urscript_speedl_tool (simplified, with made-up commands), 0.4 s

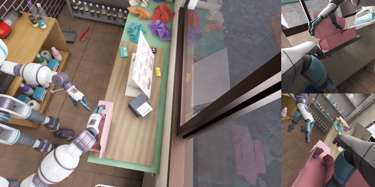R -152 1031 272, 20 97 11, 9 -13 99, 119, tips 22 -45 130, 30 159 130, 6 160 131. L -304 1141 419, 27 87 -41, -83 43 36, 84, tips 22 13 152, 21 -128 153, 8 -55 98. Base. Camera 1949, 10 90 43, 99 -11 0

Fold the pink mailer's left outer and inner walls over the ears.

right: speedl(in_tool([0.014, -0.011, 0.069, 0.02, -0.09, 0.03]), a=5)
right: rq_move(0)
right: set_thumb([0.000, 0.006, 0.005])
right: set_index([-0.001, -0.006, 0.004])
right: set_middle([-0.001, -0.006, 0.005])
left: speedl(in_tool([-0.034, -0.003, 0.050, 0.00, 0.00, 0.00]), a=5)
left: rq_move(74)
left: set_thumb([0.000, 0.000, 0.000])
left: set_index([0.000, 0.000, 0.000])
left: set_middle([0.000, 0.001, -0.007])
set_base([0.000, 0.000, 0.000])
